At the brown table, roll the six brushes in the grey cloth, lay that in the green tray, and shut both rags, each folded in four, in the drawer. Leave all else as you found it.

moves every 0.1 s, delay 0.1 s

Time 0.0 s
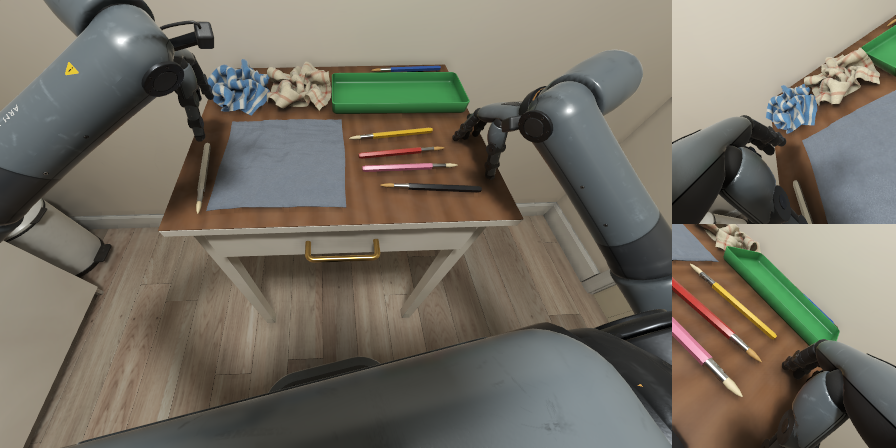C556 R572597361500600500477500597096t517487622i529606624m506607625r482607621e611591265 L440572360500600500521500402096t517513622i529394623m506393625r482393621e389565275 E487556

hold
R500498500 L500498500
R500495500e500495500 L500495500e500495500
R500490500e500489500 L500490500e500490500
R500485500e500485499 L500485499e500485499
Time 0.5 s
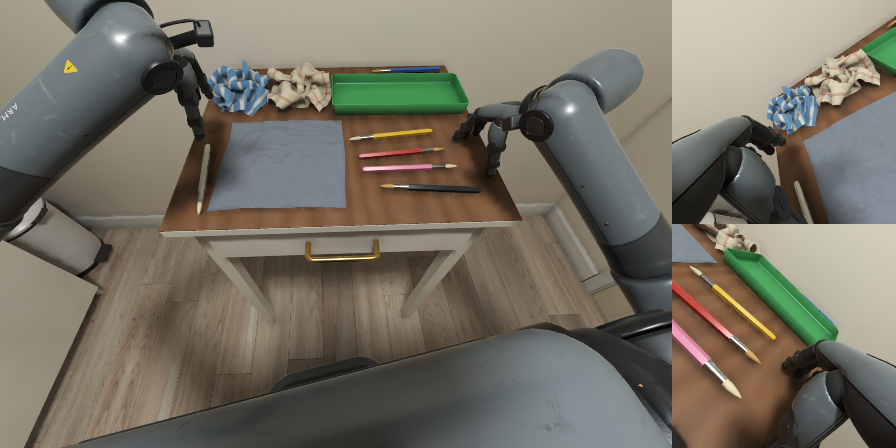C556 R572597361500600500477500597096t517487622i529606624m506607625r482607621e611591265 L440572360500600500521500402096t517513622i529394623m506393625r482393621e389565275 E487556

R500481500e500481500 L500481499e500481500
R500476500e500479501 L500477500e500478501
R500474500e500478502 L500474500e500477501
R500476500e500478501 L500475500e500478501
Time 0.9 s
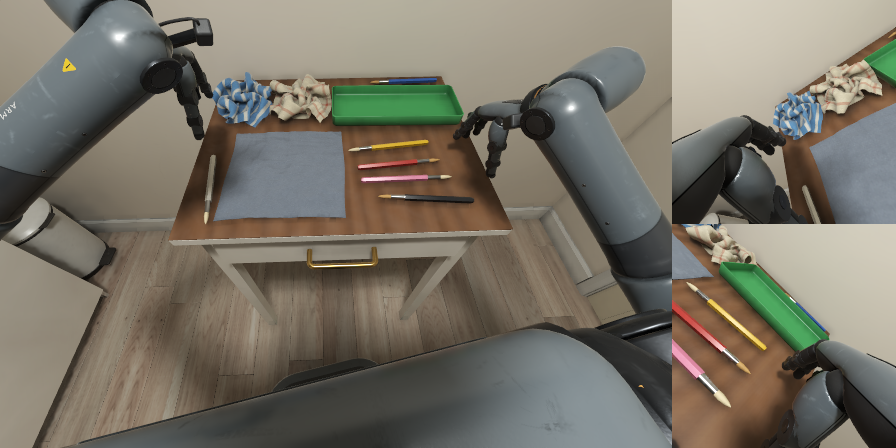C556 R572596361500600500477500597096t517487622i529606624m506607625r482607621e611592266 L440571360500600500521500402096t517513622i529394623m506393625r482393621e389565275 E487556

R500477499e501478500 L500476500e500478501
R500480499e500480500 L500480500e500480500
R500481500e500480500 L500481500e500480500
R500480500e500479500 L500480500e500480500
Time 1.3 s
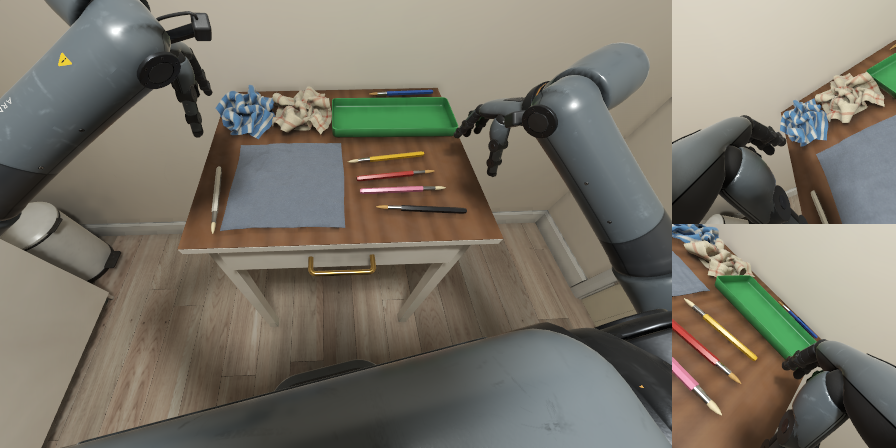C556 R572595361500600500477500597096t517487622i529606624m506607625r482607621e612591266 L441570360500600500521500402096t517513622i529394623m506393625r482393621e389565276 E487556

R500480500e500480500 L500480500e500480500
R500481500e500481499 L500481500e500481499
R500480500e500480500 L500480500e500480499
R500479500e500479500 L500479500e500479500
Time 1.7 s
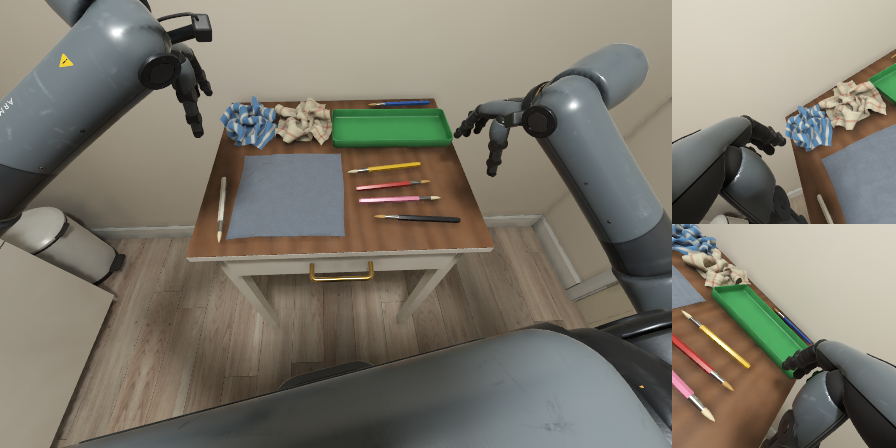C556 R572595361500600500477500597096t517487622i529606624m506607625r482607621e611590266 L441571360500600500521500402096t517513622i529394623m506393625r482393621e389564276 E487556

R500478500e500479500 L500478500e500479500
R500480499e500480499 L500480499e500480499
R500481499e500480499 L500481499e499480499
R500481500e500480500 L500481500e500480500
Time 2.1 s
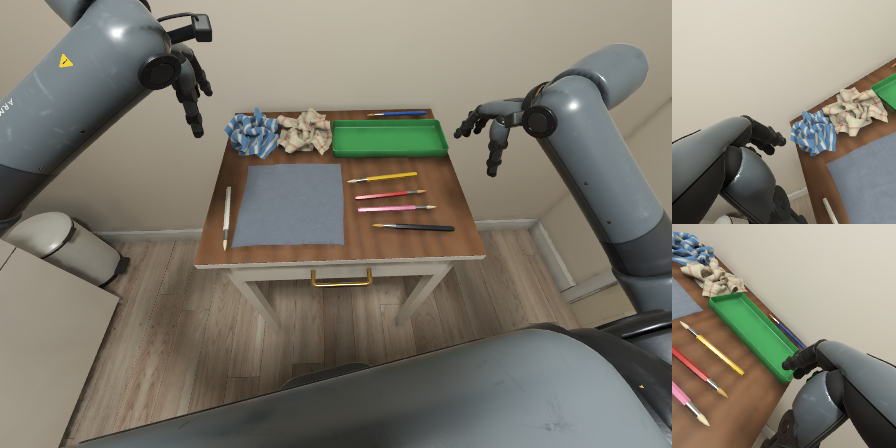C556 R572596361500600500477500597096t517487622i529606624m506607625r482607621e611591266 L441571359500600500521500402096t517513622i529394623m506393625r482393621e389565276 E487556

R500479500e500480501 L500479500e500480500
R500480500e500480500 L500480500e500480500
R500481500e500480500 L500480500e500480500
R500481500e500480500 L500481500e500481500
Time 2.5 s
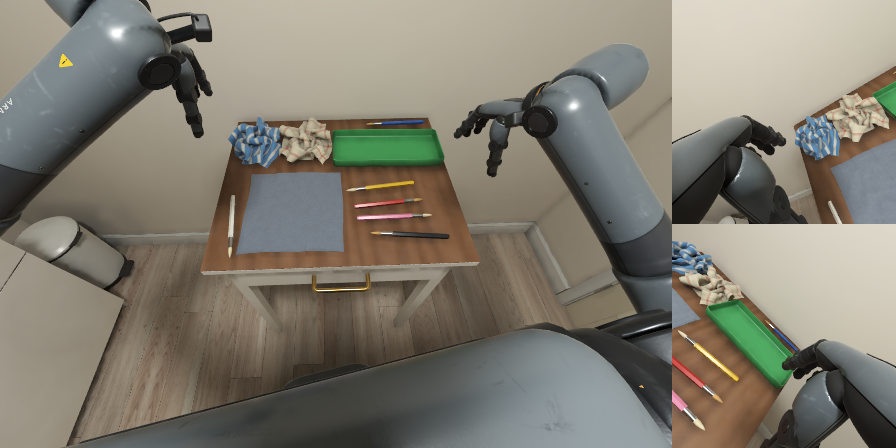C556 R572596361500600500477500597096t517487622i529606624m506607625r482607621e612591266 L441571359500600500521500402096t517513622i529394623m506393625r482393621e389565276 E487556

R500480500e500480500 L500481500e500481500
R500481500e500481499 L500482500e500481499
R500485500e499482498 L500485500e499482498
R500490500e499486497 L500489500e499486498
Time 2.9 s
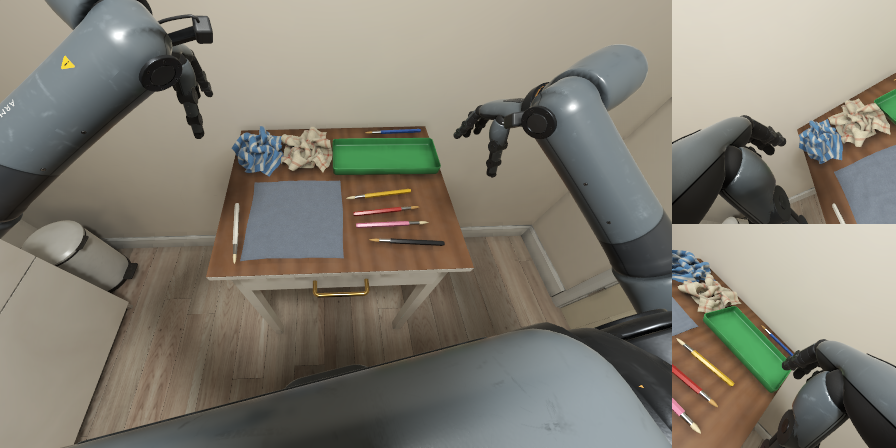C556 R572596361500600500477500597096t517487622i529606624m506607625r482607621e612591266 L441571360500600500521500402096t517513622i529394623m506393625r482393621e389565276 E487556

R500494500 L500494500
hold
L500500500
hold
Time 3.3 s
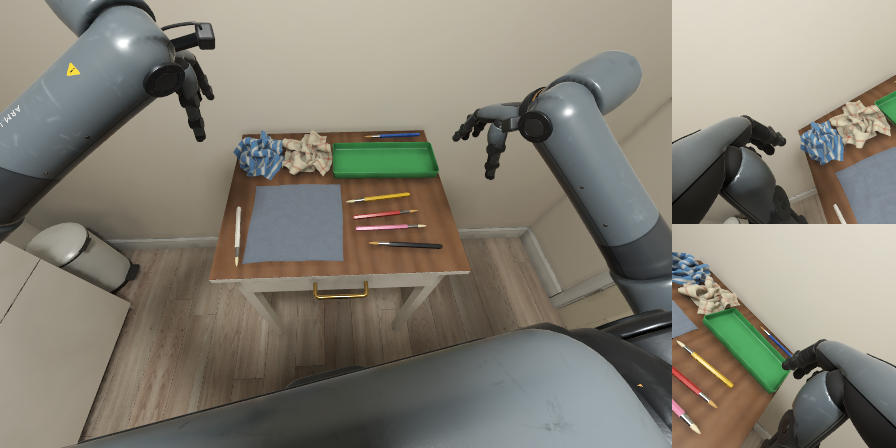C556 R572597361500600500477500597096t517487622i529606624m506607625r482607621e611591265 L441573360500600500521500402096t517513622i529394623m506393625r482393621e389565275 E487556

hold
hold
B505500500
B518500500
B533500500
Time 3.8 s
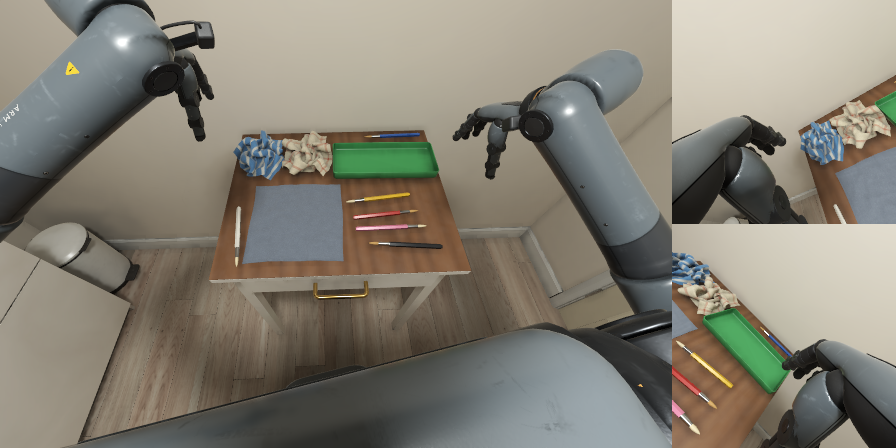C555 R572597362500600500477500597096t517487622i529606624m506607625r482607621e611591266 L441572360500600500521500402096t517513622i529394623m506393625r482393621e389565276 E487556

B543500501
B545500501
B537500501
B521500500
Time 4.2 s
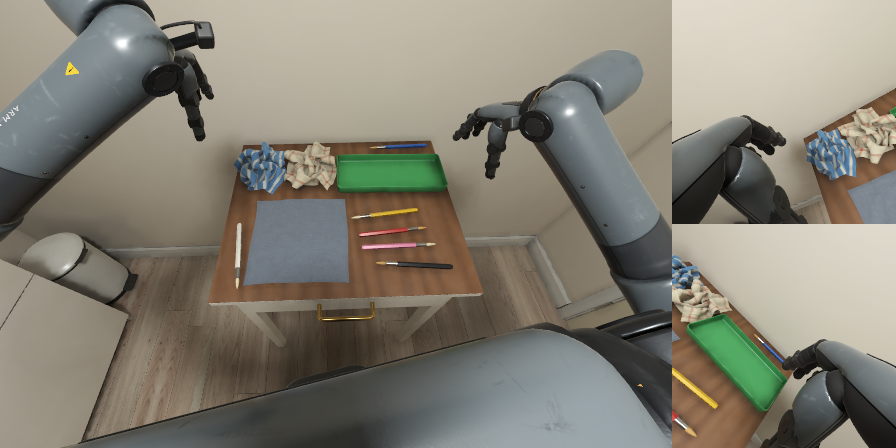C556 R572597361500600500477500597096t517487622i529606623m506607625r482607621e611591264 L441573359500600500521500402096t517513622i529394623m506393625r482393621e389564274 E487556

hold
hold
hold
hold
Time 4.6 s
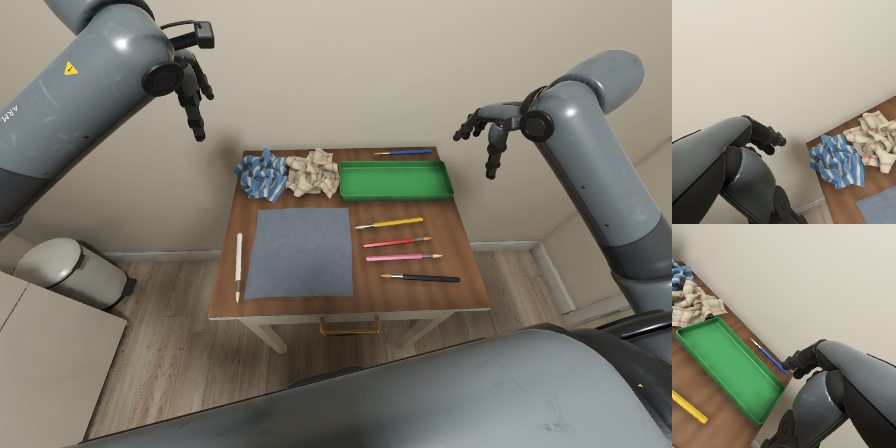C556 R572597361500600500477500597096t517487622i529606623m506607625r482607621e611591265 L441572359500600500521500402096t517513622i529394623m506393625r482393621e389564275 E487556

hold
hold
hold
hold
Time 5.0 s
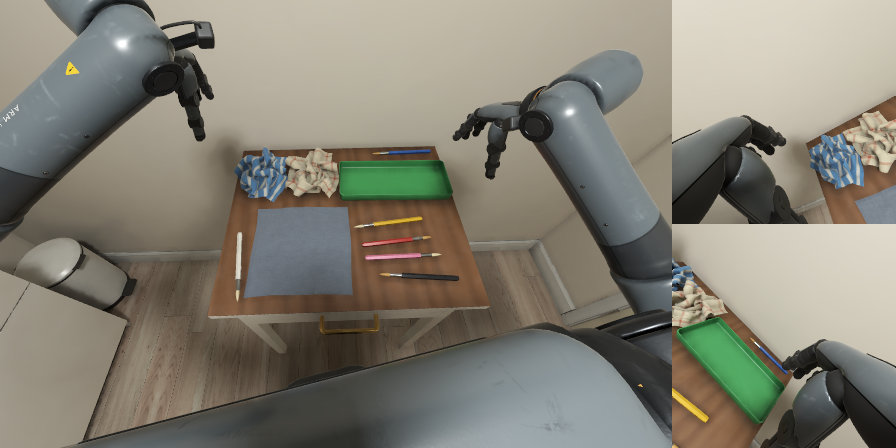C556 R572597361500600500477500597096t517487622i529606623m506607625r482607621e612591264 L441573359500600499521499402096t517513622i529394623m506393625r482393621e389564274 E487556

hold
hold
R497504502t500505501i499495501m500494500r500495500 L499506500500503500500t500495501i499505501m500506500r501506500
R495507500t500511502i499489501m500489500r501489500 L499510496500506500500t500490502i499511501m500511500r501511500
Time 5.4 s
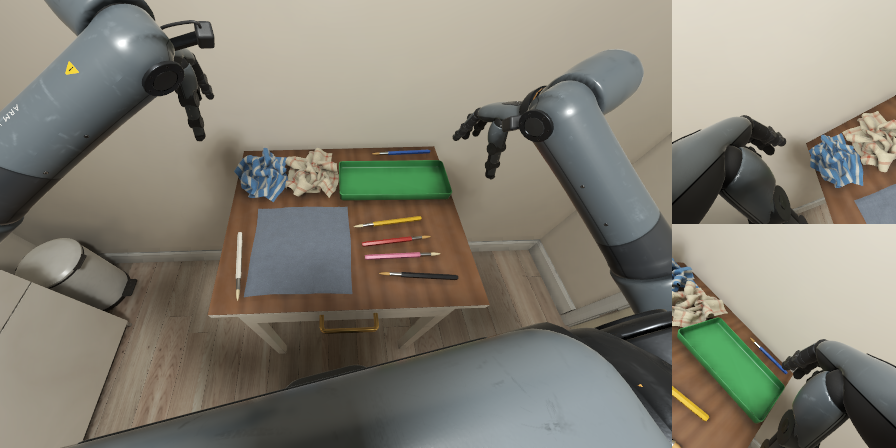C556 R572597362500600500477500597096t517487622i529606623m506607625r482607621e611591266 L441572360500600500521500402096t517513622i529394623m506393625r482393621e389565276 E487556

R491510498500501500500t500510501i499488501m500488500r501488500 L499514491500510500500t500490501i499512501m500512500r501512500
R488513497t500512500i499488500m500488500r501489500 L499518489500513500500t500488500i499512500m500512500r501512500
R487515498500501500500t500511500i499489500m500488500r501488500 L499523489500515500500t500489500i499511500m500512500r501512500
R487517498t500512500i499489500m500488500r501488500 L499525489500516500500t500488500i499511500m500512500r501512500
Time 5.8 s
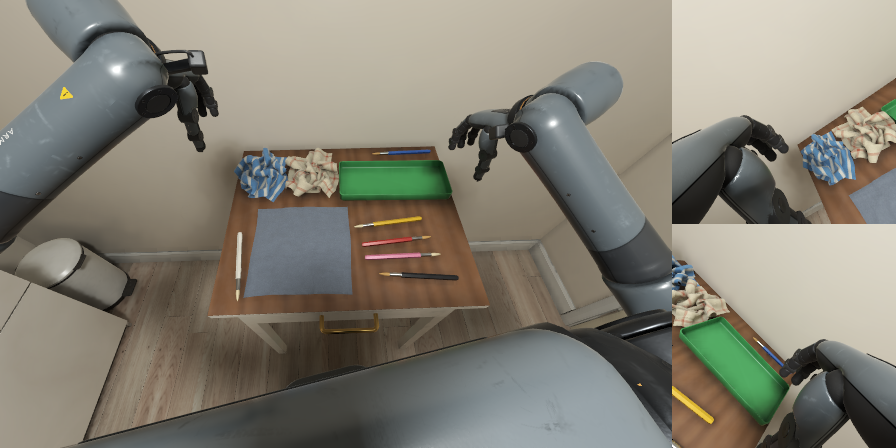C556 R568601361500600500478500598076t517500624i528592625m506593625r483593621e610592265 L440578357500600500507500400076t517500624i528408625m506407625r483407621e386568270 E487556

R487518498500501500500t500514500i499489500m500488500r501488500 L499525489500516500500t500486500i499511500m500512500r501512500
R487517498t500512500i499488500m500488500r501488500 L499524488500516500500t500488500i499512500m500512500r501512500
R486516498500501500500t500510500i500495500m500495500r500495500 L499524488500516500500t500490500i500505500m500505500r500505500
R486517498t500502500i500495500m500495500r500495500 L499524488500517500500t500498500i500505500m500505500r500505500
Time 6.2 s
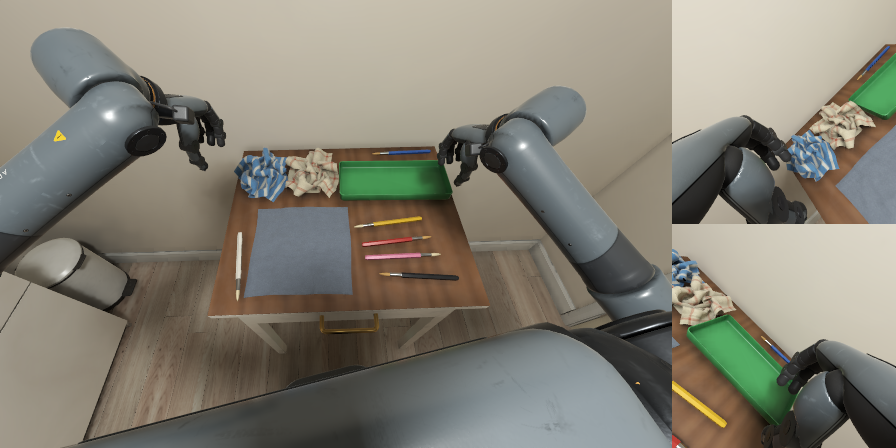C556 R562609360500600500479500598045t517516624i526577625m506577625r485578621e609594263 L440589351500600500483500402045t517484624i526423625m506423625r485423621e382572260 E487556

R486517499500501500500t500502500 L499525488500517500500t500498500
R487517499m500499500 L499525488500516500500m500501500
R487517498500501500500t501511498i499493499m500497499 L499524488499516500500t500489498i499507499m500503499
R487517497t500502500i500499500m500499500 L499524488499516499500t500499500i500501500m500501500
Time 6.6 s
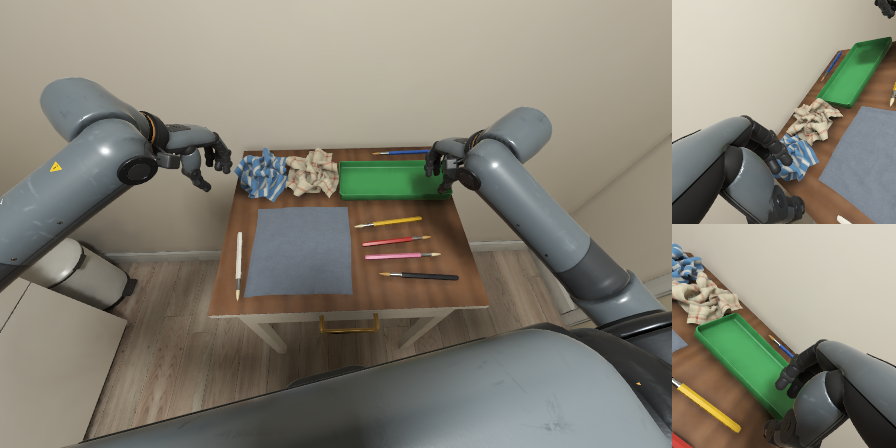C556 R556616360500600500481500598036t517520624i526572625m506573625r485573621e607597263 L440600346499600500458500409036t517480624i526428625m506427625r485428621e380575251 E487556

R486517498500501500500i500502500 L499525489500516499500t500501500i500498500
R486517498 L499525489500516500500
R486517498500501500500 L499525488500516500500
R487517499 L499525488500516500500
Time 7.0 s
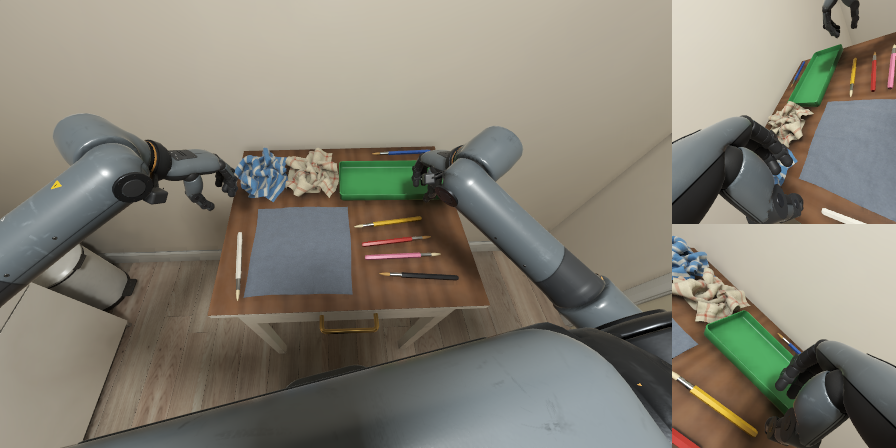C556 R551624359500600500482500598033t517523624i526572625m506572625r485573621e604600263 L439611341500600500437500422033t517478623i526428625m506428625r485428621e379576246 E487556

R487517499501501500500t500499500 L499524488500517500500
R487517498 L500524488500517500500
R488518498500501500500 L499524488500516500500
R489518499500501500500 L499525488499516500500
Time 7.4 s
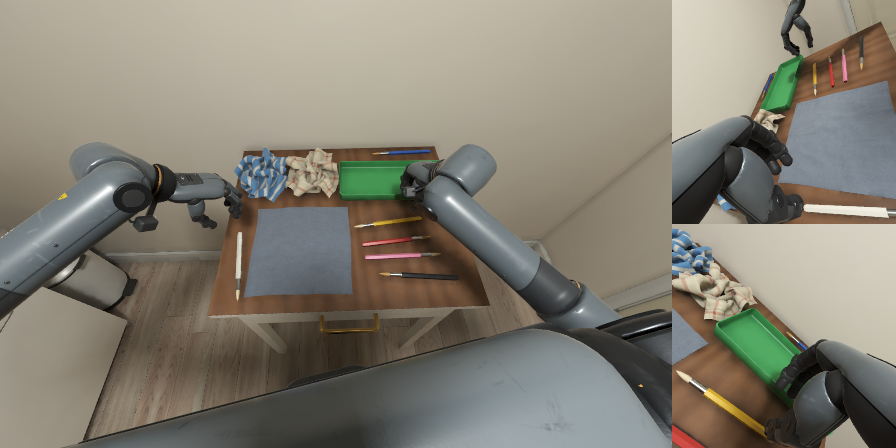C556 R545631358500600500484500599034t517522624i526572625m506572625r485573621e601603262 L439621337500600500422500438034t517479623i526428625m506428625r485428621e379577243 E487556

R491519499 L499526489499516500500
R492520499 L500528490500516500500
R494521499 L501531491500516500500
R495520499 L501533493500515500500
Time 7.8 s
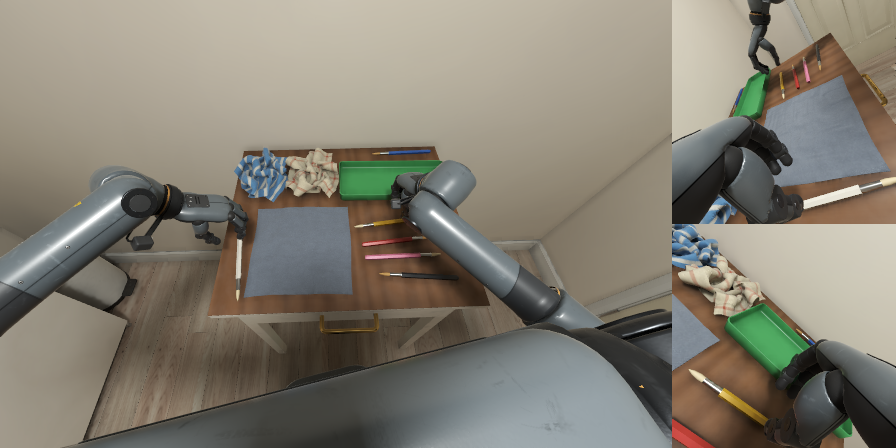C556 R540640357500600500484500599034t517522624i526572625m506572625r485573621e598606262 L439634331500600500408500461034t517479623i526428625m506428625r485428621e380580243 E487556

R496518499 L501529495500512501500
R497514500 L501524496500509501500
R498509499 L500516497500506500500
R499506499 L500510498500504500500
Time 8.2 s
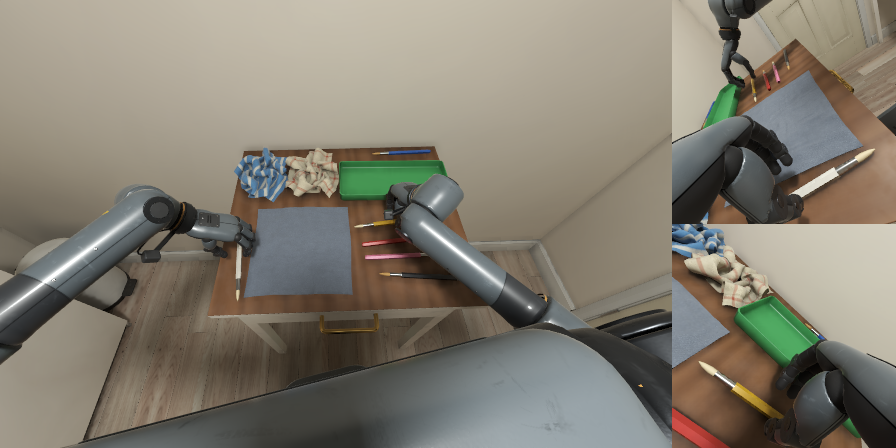C556 R539647357500600500484500599034t517522624i526572625m506572625r485573621e596608260 L439645329500600500402500478034t517479623i526428625m506428625r485428621e383584245 E487556

L500505499
hold
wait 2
R500501500t500501500i500499500r500496500 L500501500t500496500i500505500m500504500r500504500
R500503500t500510498i500495499m500497499 L500503500500501499500
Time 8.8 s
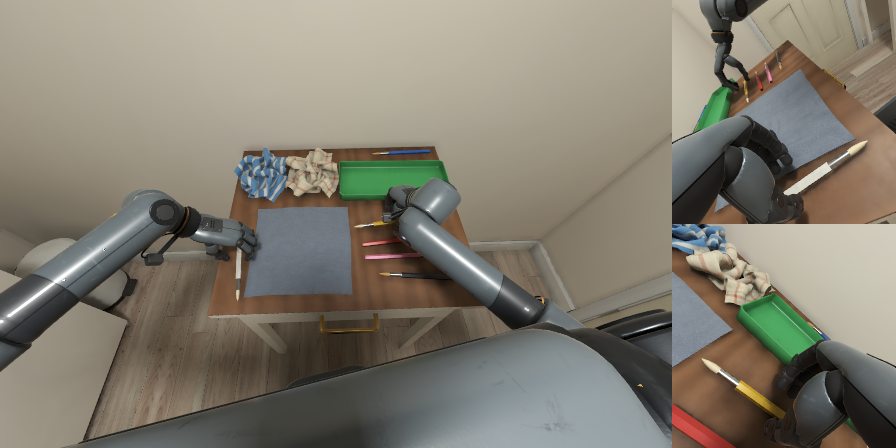C556 R538649357500600500484500599034t517522624i526572625m506572625r485573621e595608260 L439649328500600500401500483034t517479623i526428625m506428625r485428621e383586246 E487556

R500506500501501500500t500502500i500498500m500498500r500498500 L500506500t500497500i500502500m500501500
R499507500t500506499i500496500m500498500r500499500 L500507500500500499500t501487497i499507498m500504499
R499507500501500500500t501516496i499491498m500495499r500499500 L500507499500500499500t500499500i500501500m500501500
R500506500501500500500t500501500i500499500m500499500 L500505499t500493499i500505499m500503499
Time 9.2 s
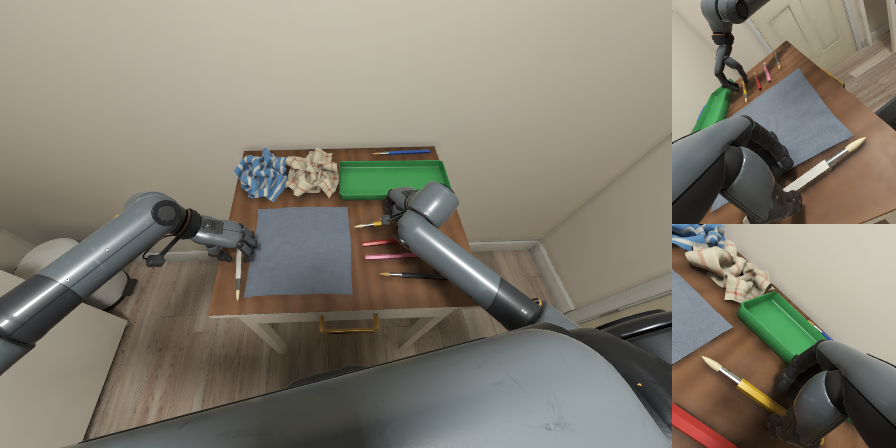C556 R538651357500600501485499599026t517527623i526569625m506570624r485569621e595609259 L439652328501600500401501484023t517472623i525433624m506432624r486432621e384587246 E487556

R500504500t500494502m500500501 L501504500501500499500t499505502i500497501m500499501
R500503500501501501500m500501501 Lm500499500
L500501500
R500500500500500500500t500498500 Lt500502500
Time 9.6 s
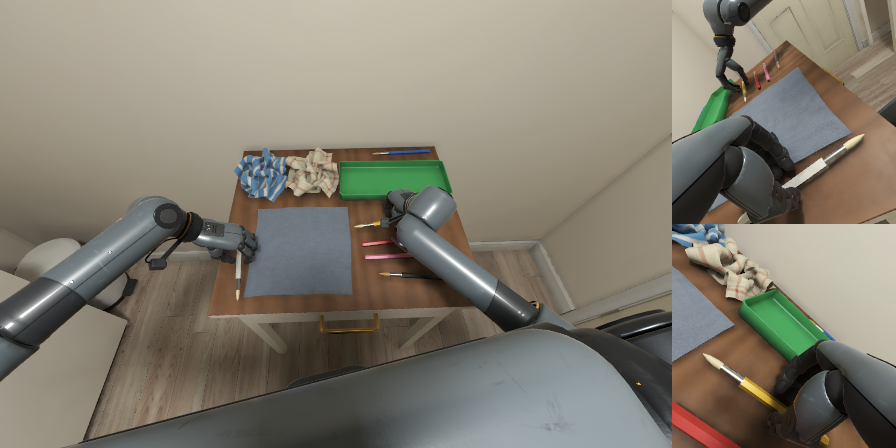C556 R538653357500600502486498599024t517527624i525568624m506568625r486568621e594609258 L439653328502600501401502484022t517472624i525433625m506433625r486432621e385587245 E487556

hold
R500500500
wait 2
R500501500 L500501500
hold
